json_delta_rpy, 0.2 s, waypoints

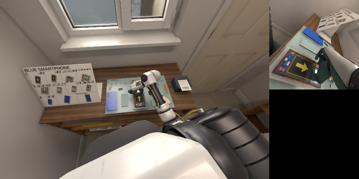R 405 -194 43, 0 -1 -100, 40 92 0, 17, tips 17 26 108, 17 72 108, 7 44 74, -10 40 66, -22 39 60. Base. Camera 63 -31 708, 49 -21 -85, -39 -92 1

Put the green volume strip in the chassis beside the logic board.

{"arm": {"position": {"x": 47.4, "y": -20.0, "z": 0.7}, "rotation": {"roll": 0.1, "pitch": 0.0, "yaw": 2.0}, "thumb": {"thumb_x": 0.4, "thumb_y": -1.5, "thumb_z": -1.6}, "index": {"index_x": 0.0, "index_y": -3.0, "index_z": 0.0}, "middle": {"middle_x": 0.0, "middle_y": 0.2, "middle_z": 0.2}, "ring": {"ring_x": -0.1, "ring_y": 0.3, "ring_z": -0.4}, "little": {"little_x": 0.6, "little_y": 0.8, "little_z": -0.8}}}
